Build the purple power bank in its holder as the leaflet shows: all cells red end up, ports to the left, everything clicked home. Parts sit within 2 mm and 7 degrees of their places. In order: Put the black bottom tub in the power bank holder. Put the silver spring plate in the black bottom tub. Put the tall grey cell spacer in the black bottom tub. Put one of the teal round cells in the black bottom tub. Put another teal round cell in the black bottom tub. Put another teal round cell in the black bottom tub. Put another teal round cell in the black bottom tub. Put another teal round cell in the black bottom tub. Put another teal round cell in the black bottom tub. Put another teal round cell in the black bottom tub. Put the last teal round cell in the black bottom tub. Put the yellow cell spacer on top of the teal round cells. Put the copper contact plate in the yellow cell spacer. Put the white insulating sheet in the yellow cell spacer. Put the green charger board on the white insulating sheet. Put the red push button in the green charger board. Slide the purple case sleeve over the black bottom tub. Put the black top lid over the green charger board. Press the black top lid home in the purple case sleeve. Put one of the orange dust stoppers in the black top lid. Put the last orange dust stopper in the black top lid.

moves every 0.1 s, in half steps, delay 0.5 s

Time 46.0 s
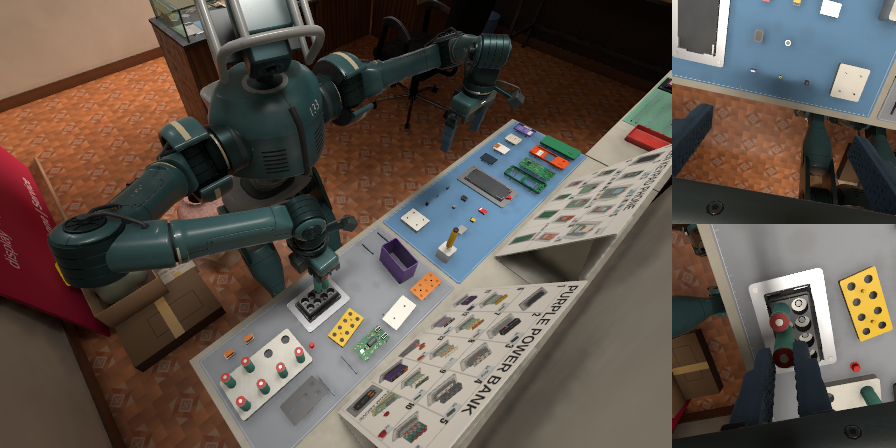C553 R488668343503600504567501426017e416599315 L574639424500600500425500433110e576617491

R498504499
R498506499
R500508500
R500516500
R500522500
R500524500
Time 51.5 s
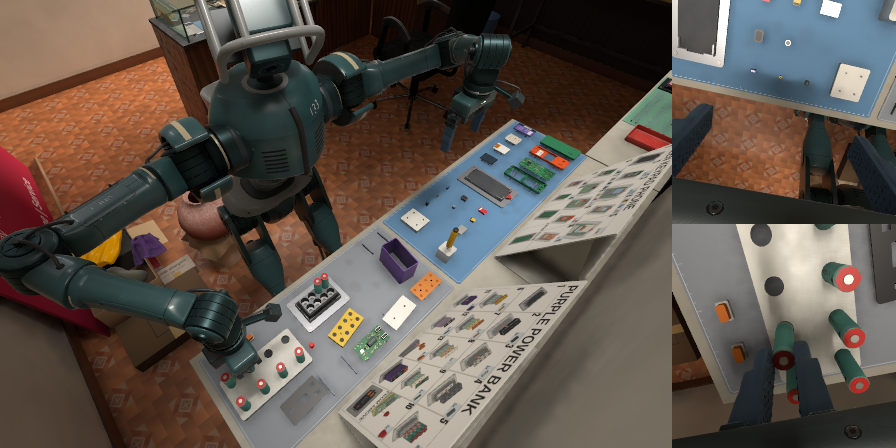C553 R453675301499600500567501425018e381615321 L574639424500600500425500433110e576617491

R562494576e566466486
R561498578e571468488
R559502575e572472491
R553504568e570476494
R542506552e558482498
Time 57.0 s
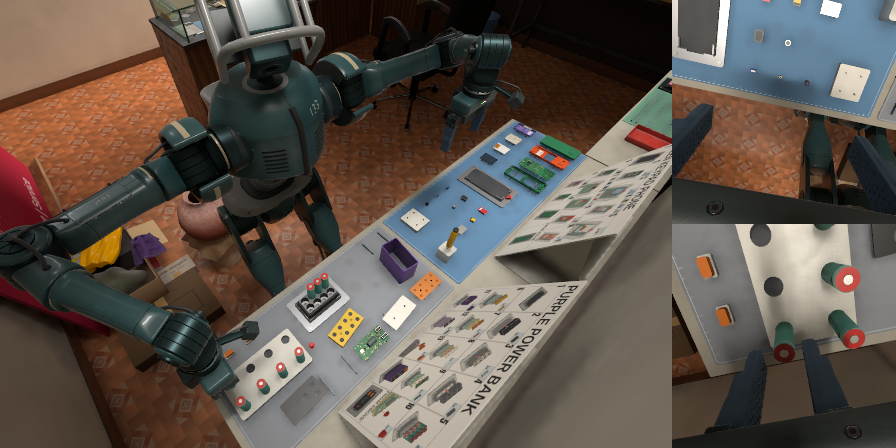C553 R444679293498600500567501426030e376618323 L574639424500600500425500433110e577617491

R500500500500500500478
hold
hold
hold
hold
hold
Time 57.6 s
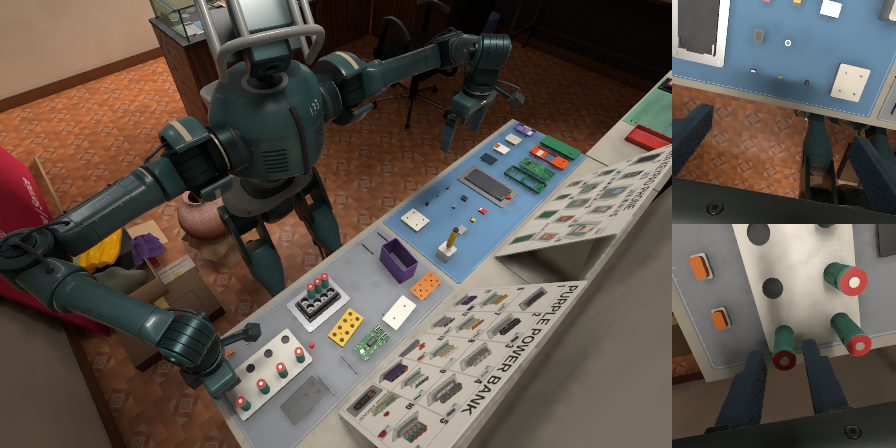C553 R444680293498600499567501426030e375620323 L574639424500600500425500433110e576616491

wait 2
R500484500
R502468501
R513458515
R527454532
R545460555
R559470573
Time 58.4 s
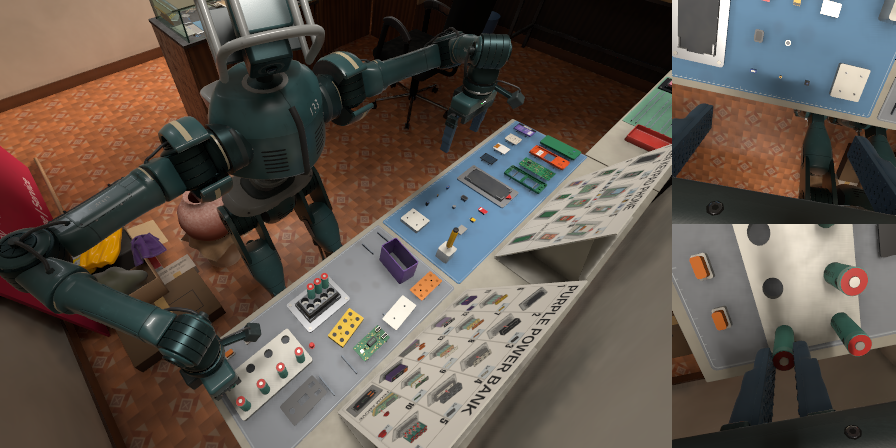C553 R444679293498600499567501426017e375619323 L574639424500600500425500433110e576616491

R567482580
R570490584e556464479
R570496584e562460479
R568498583e570464481
R566502582e575468483
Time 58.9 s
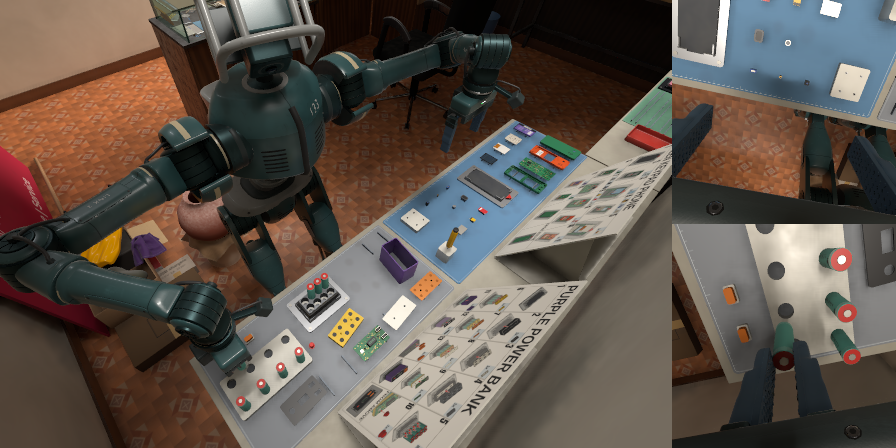C553 R453669304498600499567500426017e380615321 L574639424500600500425500433110e576616491

R562504576e578472487
R550506560e566482490
R535508540e548488495
R519508522
R506506507
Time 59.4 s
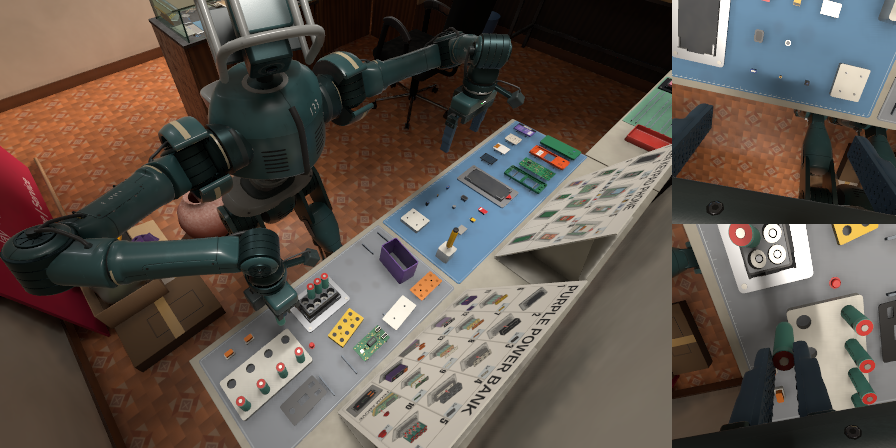C553 R472668326498600498567500426017e398605316 L574639424500600500425500433110e576617491

hold
hold
hold
R501502498502500501500
R501504498
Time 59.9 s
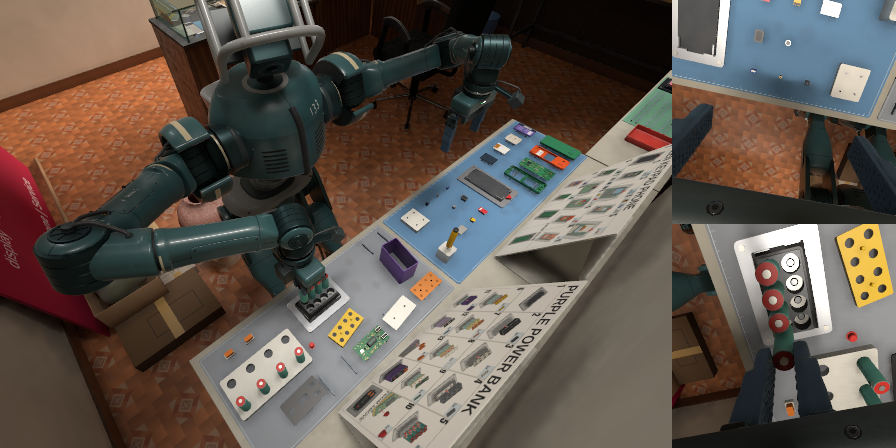C553 R480670336499600498567500426017e409602314 L574639424500600500425500433110e576617491

R501506498
R500508500
R500514500
R498522499
R498524499
R500522500
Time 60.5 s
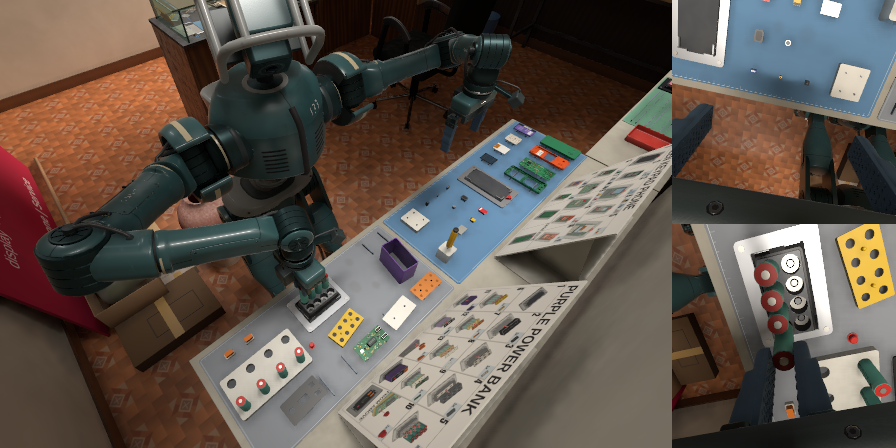C553 R480671336498600499567501426017e409603314 L574639424500600500425500433110e576616491

R500514500
hold
hold
R500500500500500500515
R500500500500500500507
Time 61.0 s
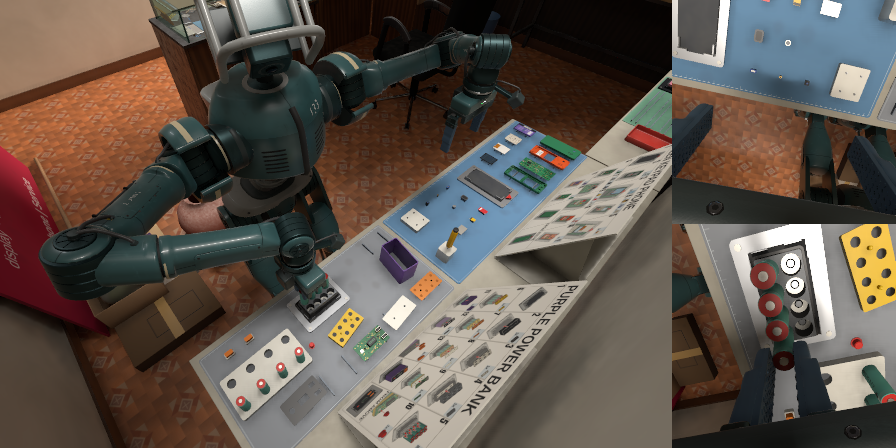C553 R480675336499600500567501426017e410605313 L574639424500600500425500433110e576616491

hold
hold
hold
hold
R500490500
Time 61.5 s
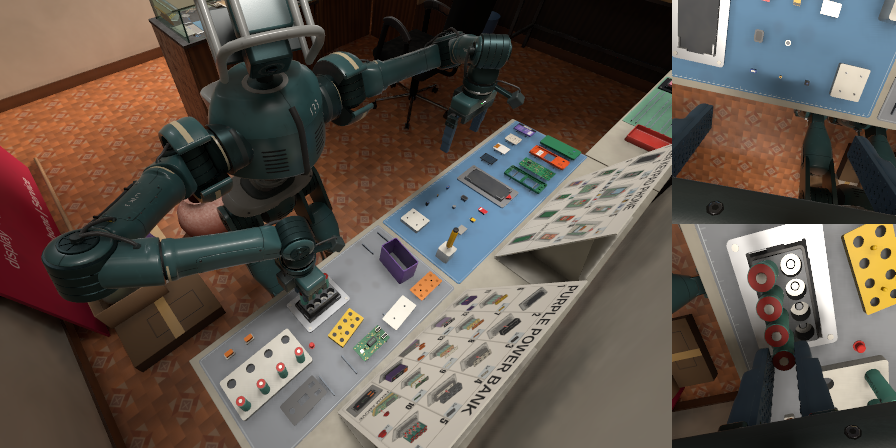C553 R480676336499600499567501426024e410605313 L574639424500600500425500433110e576617491

R499478497500500500504
R499472482
R500474461
R498482431 L500500500
R497494409e478508501
R497508400e485510500
R499518405
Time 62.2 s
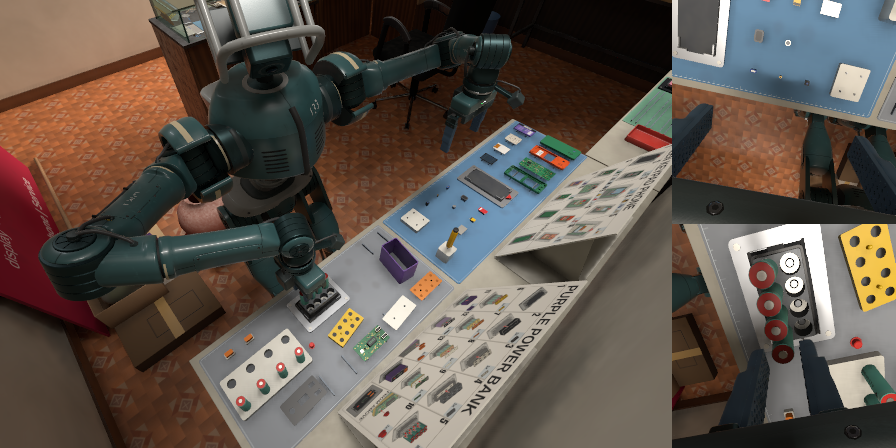C553 R480673334499600499567500426028e409604313 L574639424500600500425500433110e576616491

R498526427498500499505
R497528453
R499520478
R501510494
R502504501
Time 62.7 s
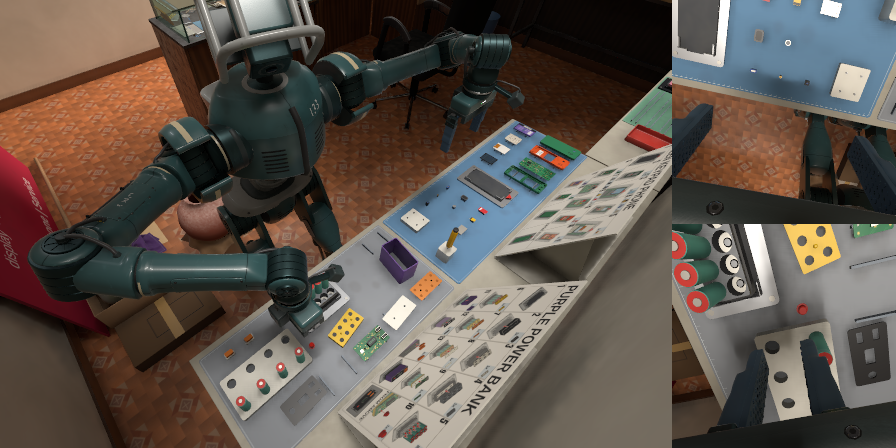C553 R479672312498600500567501426028e405607313 L574639424500600500425500433110e576617491

hold
hold
R500500500501500498503
hold
hold
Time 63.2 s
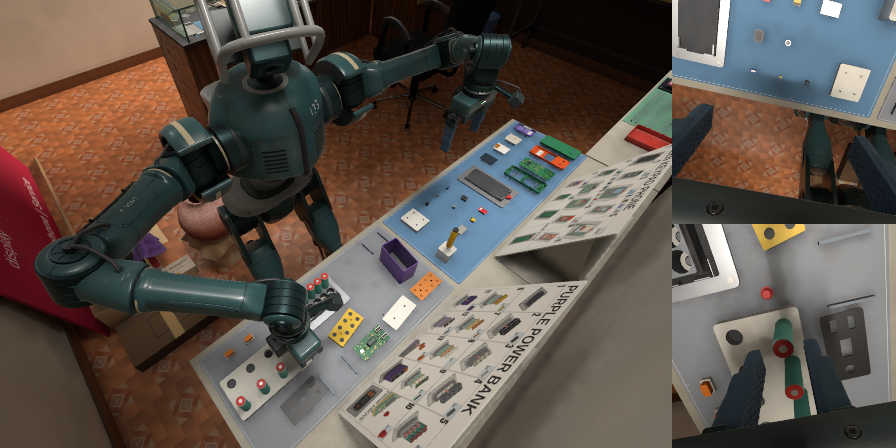C553 R479676305499600500567501426033e405610313 L574639424500600500425500433110e576617491

R500510500
R499518502500500500503
R499518502500500500503
R500510500500500500495
hold
R500502500
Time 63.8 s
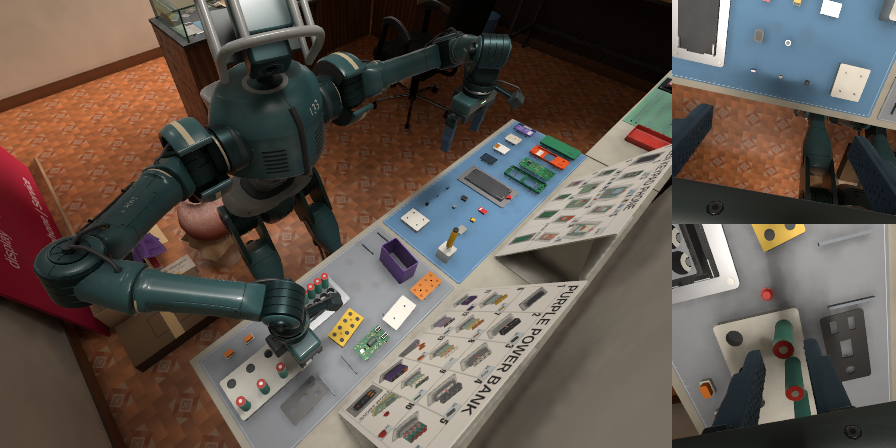C553 R479677305500600500567500426033e405610313 L574639424500600500425500433110e576617491

R500502500500500500478
R500500500
hold
hold
hold
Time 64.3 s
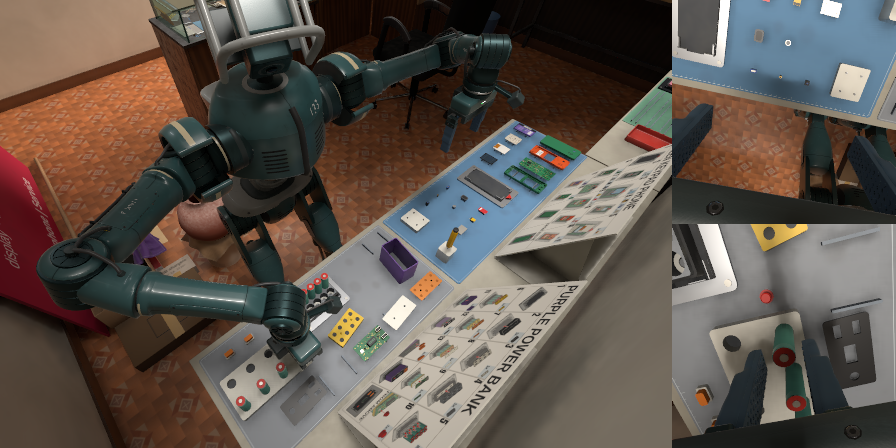C553 R479680305499600500567500426030e405611312 L574639424500600500425500433110e576617491

hold
R500476500
R501452503
R507436519
R515432535e512464508
R525436557
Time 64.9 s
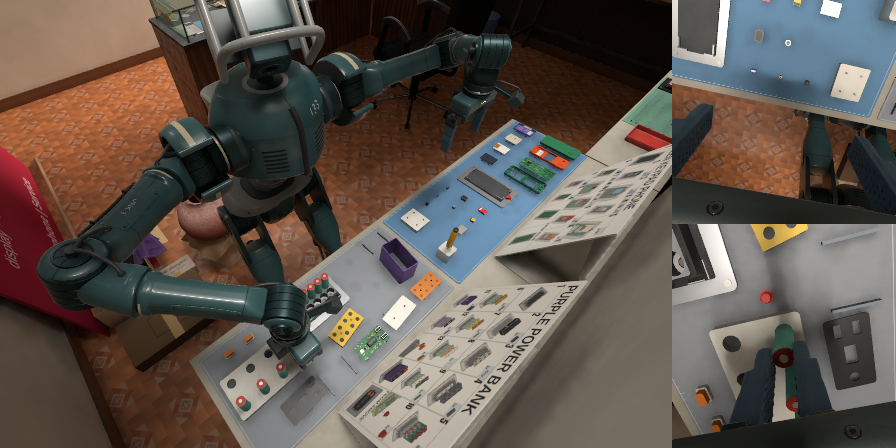C553 R479680305499600500567500426016e405611312 L574639424500600500425500433110e576617491

R532444576
R536454586
R539464590
R539478590
R536494586e554470511
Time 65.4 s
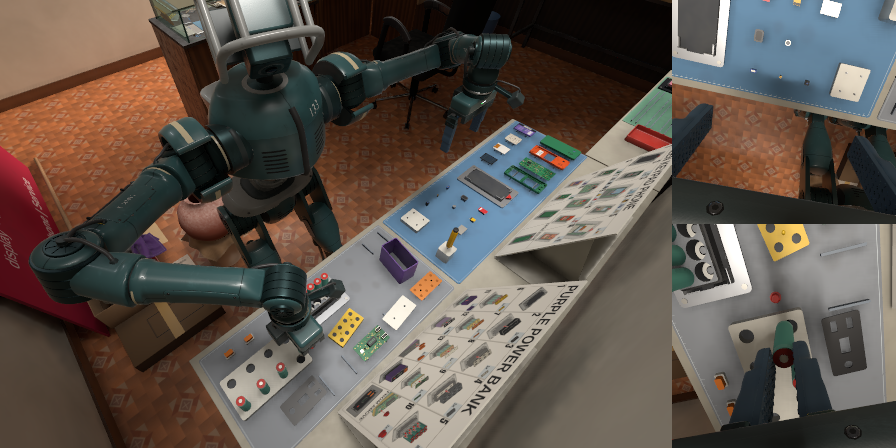C553 R481666311500600500567500425016e407604314 L574639424500600500425500433110e576617491

R527514567
R518534543
R508556521
R504564506500500500500
R500544500
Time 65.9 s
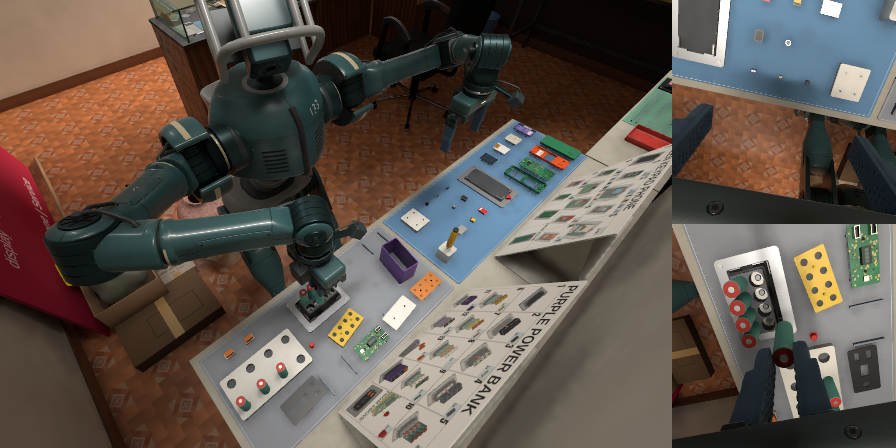C553 R491656334499600499567500426016e420595316 L574639424500600500425500433110e576617491

R500518500
hold
hold
hold
R499502497502500501500
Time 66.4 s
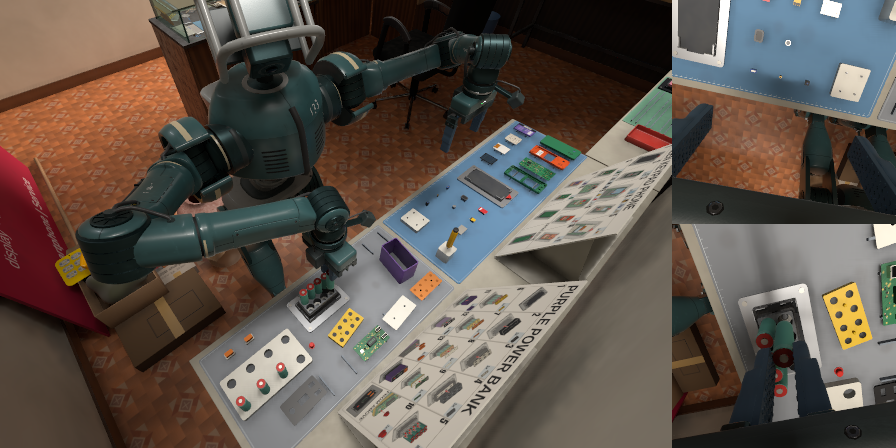C553 R495668343499600499567500426016e426599315 L574639424500600500425500433110e576617491

R499506497
R498508499
R500508500
R500510500
R500512500
R500514500
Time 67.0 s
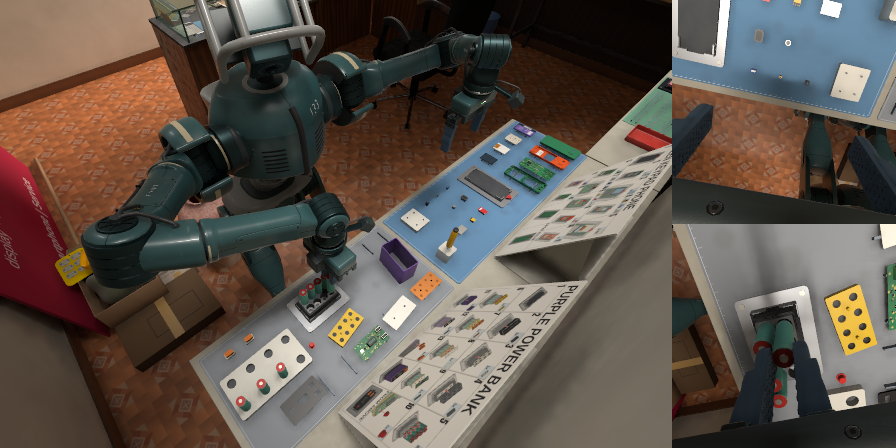C553 R495670342499600500567500426016e426600315 L574639424500600500425500433110e576617491

R500514500
R500510500
hold
hold
hold
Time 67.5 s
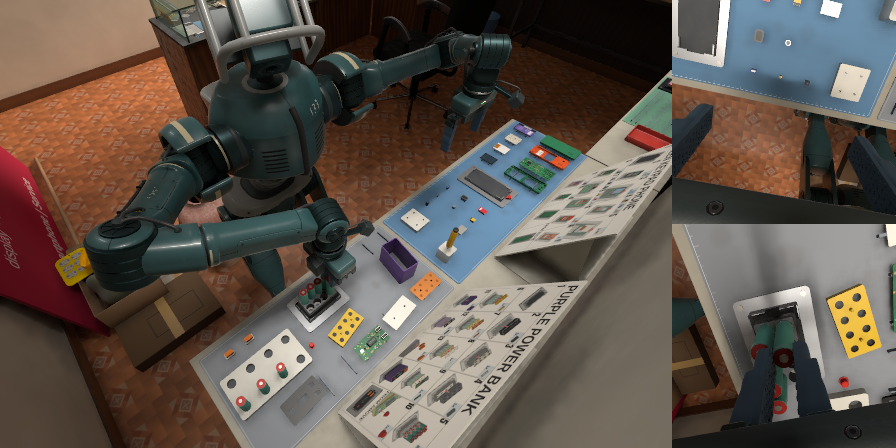C553 R495672342499600500567500426016e426601314 L574639424500600500425500433110e576617491

R500500500500500500514
R500500500500500500508
hold
hold
hold
